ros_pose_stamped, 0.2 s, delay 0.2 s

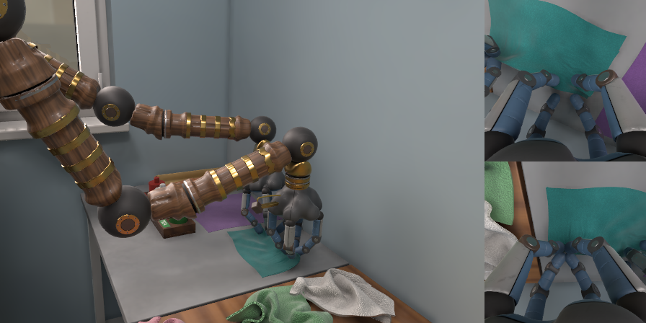R 676 -398 816, 4 3 -100, 85 53 5, 8, tips 0 -15 175, 13 -2 174, -1 12 174, -12 0 173. L 737 -252 805, -10 -29 -95, -70 70 -14, 37, tips 0 29 179, 28 0 179, 0 -28 179, -28 -1 178. Base. Camera -47 -1023 1341, 63 72 -30, 76 -65 3
right_pose: {position: {x: 0.6760, y: -0.3985, z: 0.8164}, orientation: {x: 0.487, y: 0.873, z: 0.022, w: 0.013}}
right_gripper: {position: 0.0082}
right_thumb: {thumb_x: 0.0000, thumb_y: -0.0154, thumb_z: 0.1745}
right_index: {index_x: 0.0126, index_y: -0.0017, index_z: 0.1743}
right_middle: {middle_x: -0.0011, middle_y: 0.0124, middle_z: 0.1741}
right_ring: {ring_x: -0.0115, ring_y: 0.0003, ring_z: 0.1735}
left_pose: {position: {x: 0.7365, y: -0.2516, z: 0.8047}, orientation: {x: 0.369, y: -0.916, z: 0.116, w: 0.104}}
left_gripper: {position: 0.0368}
left_thumb: {thumb_x: 0.0000, thumb_y: 0.0286, thumb_z: 0.1792}
left_index: {index_x: 0.0282, index_y: 0.0001, index_z: 0.1789}
left_middle: {middle_x: 0.0000, middle_y: -0.0279, middle_z: 0.1789}
left_ring: {ring_x: -0.0280, ring_y: -0.0011, ring_z: 0.1783}
base: {forward: 0.0000, left: 0.0000, turn_left: 0.000}

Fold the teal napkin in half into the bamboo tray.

right_pose: {position: {x: 0.6760, y: -0.3984, z: 0.8164}, orientation: {x: 0.487, y: 0.873, z: 0.022, w: 0.013}}
right_gripper: {position: 0.0000}
right_thumb: {thumb_x: 0.0000, thumb_y: -0.0139, thumb_z: 0.1737}
right_index: {index_x: 0.0082, index_y: 0.0003, index_z: 0.1710}
right_middle: {middle_x: 0.0002, middle_y: 0.0082, middle_z: 0.1710}
right_ring: {ring_x: -0.0083, ring_y: 0.0001, ring_z: 0.1709}
left_pose: {position: {x: 0.7359, y: -0.2494, z: 0.8023}, orientation: {x: 0.370, y: -0.917, z: 0.113, w: 0.100}}
left_gripper: {position: 0.0168}
left_thumb: {thumb_x: 0.0000, thumb_y: 0.0180, thumb_z: 0.1750}
left_index: {index_x: 0.0140, index_y: 0.0001, index_z: 0.1738}
left_middle: {middle_x: 0.0000, middle_y: -0.0147, middle_z: 0.1738}
left_ring: {ring_x: -0.0159, ring_y: 0.0003, ring_z: 0.1734}
base: {forward: -0.0001, left: 0.0000, turn_left: 0.000}
